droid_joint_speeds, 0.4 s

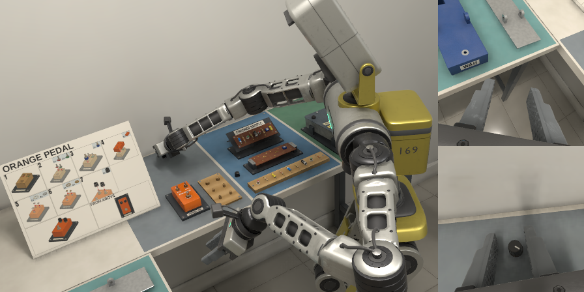R joints 74 24 -95 39 -149 62 94, 688 -400 37, 49 -64 -59, -79 -61 0, 31. L joints 83 84 -90 137 -136 55 60, 438 277 162, 73 -10 -68, -14 -99 0, 39. Torso joints 431. Base. Camera 255 1098 982, 12 -84 -53, -99 -6 -14

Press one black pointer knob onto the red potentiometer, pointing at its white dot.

[-0.07, -0.09, -0.01, -0.18, -0.02, -0.10, 0.02, 0.76, 0.00, 0.00, 0.00, 0.00, 0.00, 0.00, 0.00, 0.64, 0.000, 0.000, 0.000, 0.000]
